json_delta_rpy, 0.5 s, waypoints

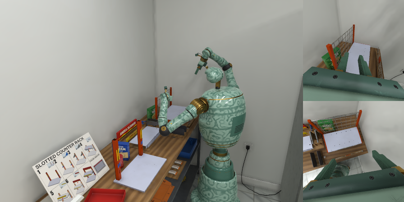R 415 -141 539, 49 0 -87, 38 -90 21, 110. L 466 215 325, 67 -67 -31, -73 -66 -18, 30. Base. Camera -935 1390 900, 77 -55 -31, -59 -81 -3

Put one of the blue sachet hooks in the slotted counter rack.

{"right": {"position": {"x": 0.4, "y": -0.2, "z": -0.1}, "rotation": {"roll": 0.0, "pitch": 0.1, "yaw": 0.0}}, "left": {"position": {"x": 84.3, "y": 56.6, "z": -71.8}, "rotation": {"roll": 7.6, "pitch": 23.6, "yaw": 22.2}}, "base": {"forward": 0.1, "left": -0.1, "turn_left": 0.0}}
